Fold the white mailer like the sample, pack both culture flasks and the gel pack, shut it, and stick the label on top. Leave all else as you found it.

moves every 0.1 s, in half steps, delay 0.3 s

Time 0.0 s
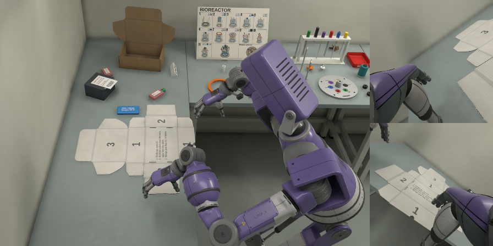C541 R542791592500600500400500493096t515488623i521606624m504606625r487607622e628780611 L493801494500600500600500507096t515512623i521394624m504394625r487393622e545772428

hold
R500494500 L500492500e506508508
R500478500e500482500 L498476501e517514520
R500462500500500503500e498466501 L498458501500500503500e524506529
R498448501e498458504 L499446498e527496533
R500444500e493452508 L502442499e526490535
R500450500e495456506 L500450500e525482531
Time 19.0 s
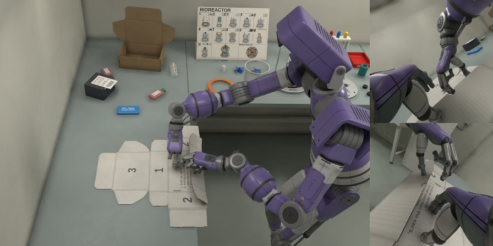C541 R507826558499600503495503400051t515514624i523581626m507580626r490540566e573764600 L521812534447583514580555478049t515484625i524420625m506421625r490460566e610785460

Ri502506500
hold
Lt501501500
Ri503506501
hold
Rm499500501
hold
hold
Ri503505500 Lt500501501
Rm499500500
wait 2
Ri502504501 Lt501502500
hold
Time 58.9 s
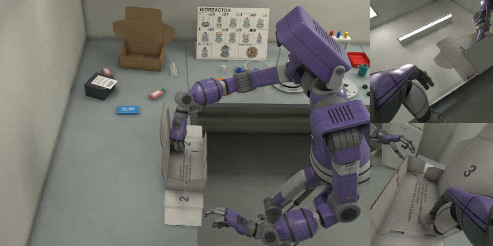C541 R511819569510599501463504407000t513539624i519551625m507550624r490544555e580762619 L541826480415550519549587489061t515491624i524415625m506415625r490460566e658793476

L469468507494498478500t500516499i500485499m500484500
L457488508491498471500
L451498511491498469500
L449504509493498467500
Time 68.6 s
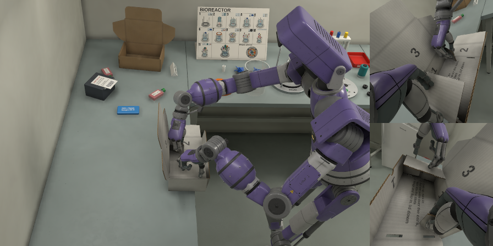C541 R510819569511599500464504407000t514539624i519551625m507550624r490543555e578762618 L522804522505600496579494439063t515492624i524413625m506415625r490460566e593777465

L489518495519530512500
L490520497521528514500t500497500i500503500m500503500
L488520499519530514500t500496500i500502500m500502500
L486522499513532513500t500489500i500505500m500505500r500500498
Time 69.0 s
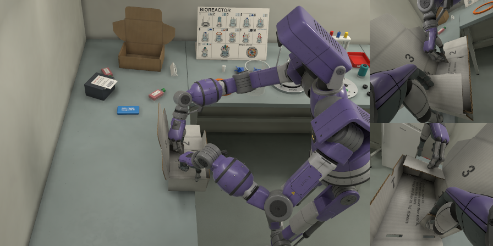C541 R510819569511599500464504407000t514539624i519551625m507550624r490543555e578762618 L520805520499600501560502420062t515492624i524414625m506415625r490460566e593775461

L486522501501534512500t501479497i499510499m500509499r500500497
L488522503491534513500t501477496i499512499m500511499r500500497
L490522505483528516500t502478494i499514498m499514498r500500497
L492522505484522520500t499509501i501500500m500500501r500500503
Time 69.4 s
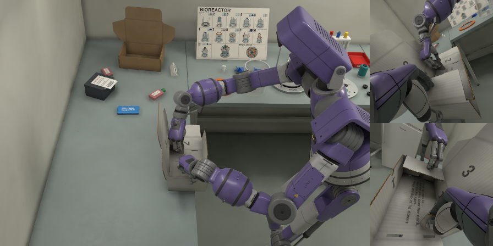C541 R510819569511599500464504407000t514539624i519551625m507550624r490543555e578762618 L518808520490598517540519410053t515487624i524418625m506419624r490460566e595776459

L495518507489514513500t498513502i501496501m500496502
L495514507t498515502i501494501m500493502
L496508502498500500500t499505501i501496501m500496502
Lt500499500m500497501
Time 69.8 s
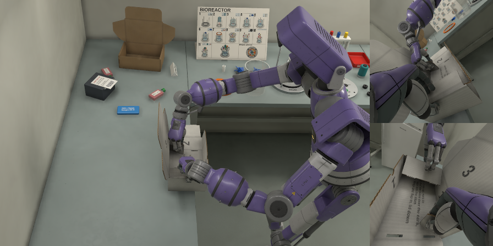C541 R510819569511599500464504407000t514539624i519551625m507550624r490543555e578762617 L516810520481597512518515403030t517474623i523428624m506429624r490460563e592774460

Lm500499500
L494508501492504505500t500497499i500501499m500502499
L494514503483510516500t501491499i499505499m500506498r500500499
L494518503476512522500r500500497
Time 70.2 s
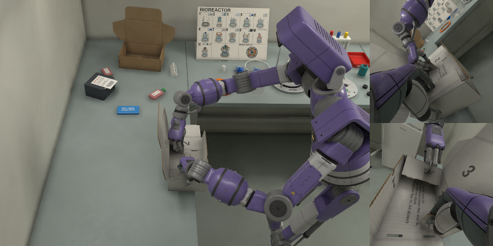C541 R510819569511599500464504407000t514539624i519551625m507550624r490543555e578762618 L516811521479597511515514402050t515486625i524421626m506421626r490460566e592774460

L498520500472506527500
L500522498475500528500m500501500r500500498
L502524498477494528500t500497500i500504500m500502500
L502522498480492522500t500497500i500504500m500503500
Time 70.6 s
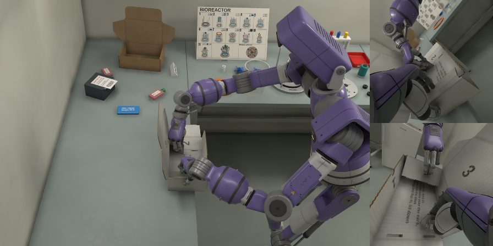C541 R510819569511599500464504407000t514539624i519551625m507550624r490543555e578762618 L515813521470595502509505400038t516478624i524424625m506426624r490460565e592774460

L500520496485492511500t500497500i500504500
L497516494490494503500
L496512496
L496510496
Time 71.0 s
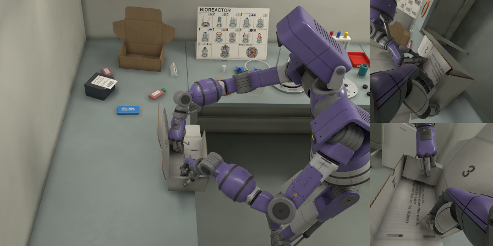C541 R510819569511599500464504407000t514539624i519551625m507550624r490543555e578762618 L516816520452587486512490401032t516475624i523427625m506428624r490460563e597777459

hold
hold
hold
R496502500500500500500 L496502500500500500500
hold
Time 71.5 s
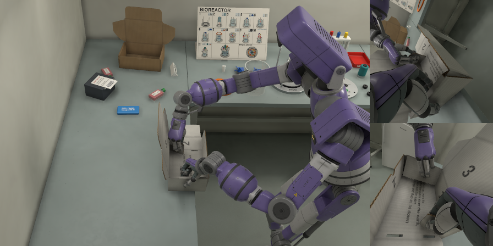C541 R510819569511599500464504407000t514539624i519551625m507550624r490543555e578762618 L516817520451585482514487402030t516473624i523428625m506429624r490460563e597778460

hold
R500510500 Lt500497499i500503500m500503500
hold
Li500504500
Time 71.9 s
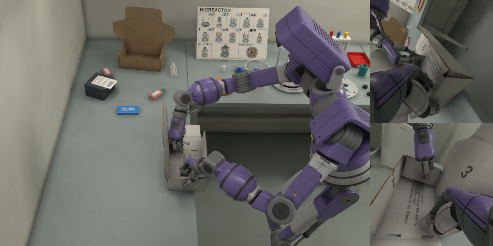C541 R509818569509600500464503407000t514539624i519551625m507551624r490543555e579762618 L515817520451585482514487402030t516474624i523428625m506429624r490460563e597778460

R504520502501500494500 L498508496t500496500i500504500m500502500
R509534505501502490500 L499512492498500498500t500494499i500505499m500503499r500499499
R509538505503502490500 L499512492t500493498i500505499m500504499
Lt500494499i500506499m500505499r500500499
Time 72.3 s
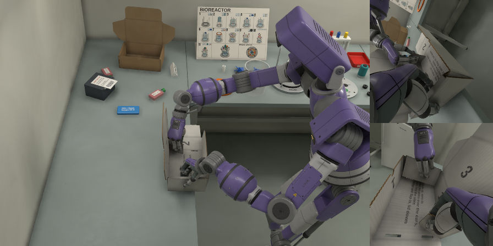C541 R509818569510600500464503407000t514539624i519551625m507551624r490543555e578761618 L515817520451585482514487402028t516473623i523429625m506431625r490460563e597778460

R507534505 Lt501495499i500507499r500500499
R505534506501500492500 L498506498t501494499m500505499
R505532506 L498506496508504497500t502493498m500505498r500500499
L497504492522512498500t502492498i499507499m500506498
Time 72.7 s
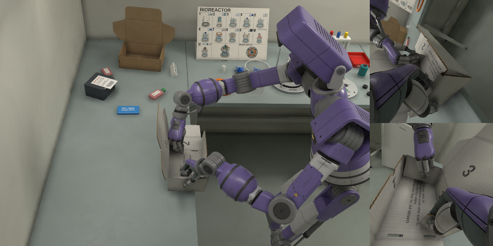C541 R510819569511599500463504407000t514539624i519551625m507550624r490544555e578761617 L515817519451585482514487402023t515469623i523431625m506432624r490459562e597778460

L499504490530518499500t502490497i499509498m500507498r500500499
L499506488532520501500t502489497m500507498
L497504488532520501500t502489497i499510497m500508497
L497504488532518501500t502489497i499511497m500509497r500499499
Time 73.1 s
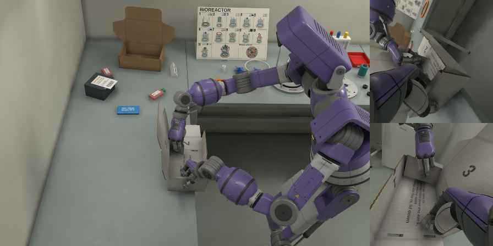C541 R510819569511599500464504407000t514539624i519551625m507550624r490544555e578762617 L515818519451587493508497400021t515468623i523431625m506434624r490459561e598777458

L497504490530516501500t503489497i499512497
L497504492526514502500t503489497i499512497m499510496r500500499
L498506496506504501500t503488496i498513496m499512495r500500499
L498506502484492499500t503487496i498514496m499513495
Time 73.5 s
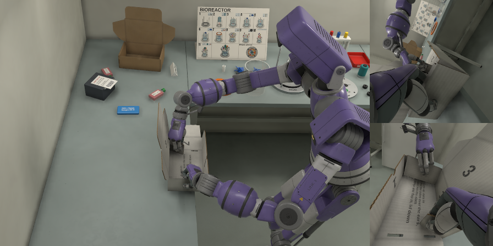C541 R510819569511599500464504407000t514539624i519551625m507550624r490544555e578762617 L516818518450585520495520402016t515464622i523433625m507435625r490458560e601777454

L499508506470484497500t503487496i498514496r500500499
L497510506468480497500t504486495m499513494
L496512502476486498500t504483494i499513496
Lt505481493m500511495r500499499
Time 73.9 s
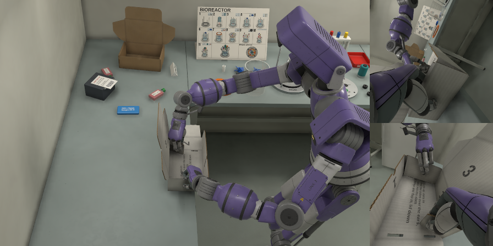C541 R510819569511599500464504407000t514539624i519551625m507550624r490544555e578762617 L516818518450584519495519402013t515464622i523435625m506436625r490458559e601777454

hold
Lt505479492i498513496m500511496
L496512496498498498500t504480492i498512496r500500499
L496512498492494497500t502491497i500505498m500505498
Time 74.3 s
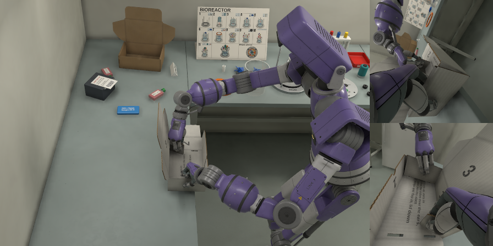C541 R510819569511599500464504407000t514539624i519551625m507550624r490544555e578762617 L516818518449586504503506400013t515465623i523437624m506438623r490457558e600776453

L496510502482490496500t500501500i501500500m500500499r500500501
L494510505476488496500t500501500i500499500m500499500r500500501
L494510505476486498500t500501500i500498500m500498500
L496506502482488500500
Lt501502501i500498501m500497502r500502505
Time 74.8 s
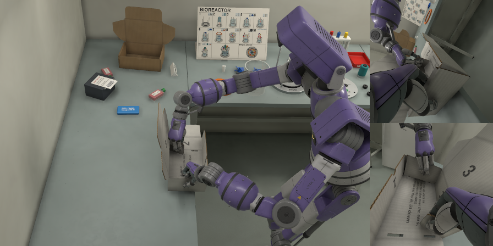C541 R510819569511599500464504407000t514539624i519551625m507550624r490544555e578762617 L516818518450587497506500400015t515466623i523436624m506437623r490457557e599776455

L496504498496498498500t502489498i500505500m500504500r500502507
L494504501496498498500t503477492i499512497m500510497r500501503
L494502503t504471487i498516495m499514494r500499497
Lt503476489i498512496m499511495r500500497
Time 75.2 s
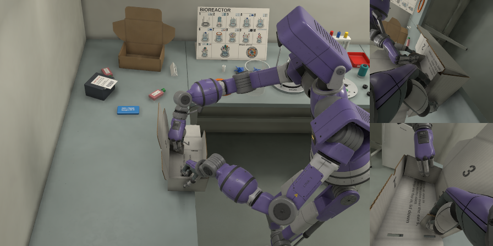C541 R510819569511599500464504407000t514539624i519551625m507550624r490544555e578762617 L516818519451586483514488402020t514469623i523432625m506434624r490458559e597776458

Lt503473488i498513496m499513495r500500497
Lr500499497
Lr500499497
Lr500499498
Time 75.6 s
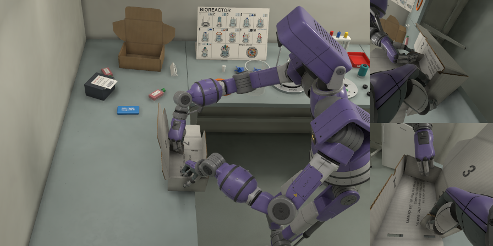C541 R510819569511599500464504407000t514539624i519551625m507550624r490544555e578762618 L516819518452586481514486402011t515463622i523437624m506437624r490459560e596776458

Li499511496r500499498
L496498504
L496498504510506499500
L498498500522514500500
L498498498532518503500
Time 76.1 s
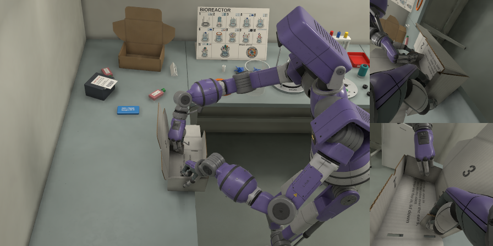C541 R510819569511599500464504407000t514539624i519551625m507550624r490544555e578762617 L516818518452586481514486402010t515463623i523438624m506438624r490457557e596776458

L498498498534518503500
L496498496534518501500
L496500496534520501500
L496500496532518503500t503477489i498512496m500513493
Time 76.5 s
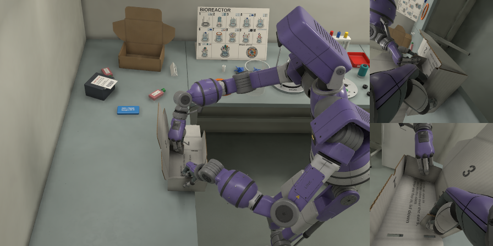C541 R510819569511599500464504407000t514539624i519551625m507550624r490544555e578762618 L516818518451587496506499400009t515462622i523438624m506438624r490457556e598776454

L496498498526514504500
L496500504506502501500
L497500508484490499500
L497502512472484497500t503479491i499513495m499514492
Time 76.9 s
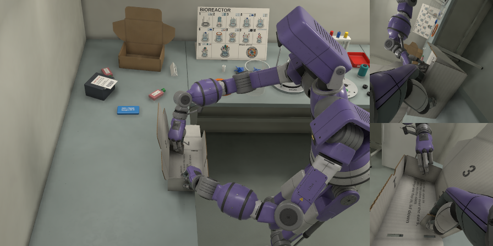C541 R510819569511599500464504407000t514539624i519551625m507550624r490544555e578762618 L516818517451584523493522403008t515460622i523437625m506437625r490457556e601776453

L497506512470482497500
L497506508478486498500
hold
L496506504496498500500
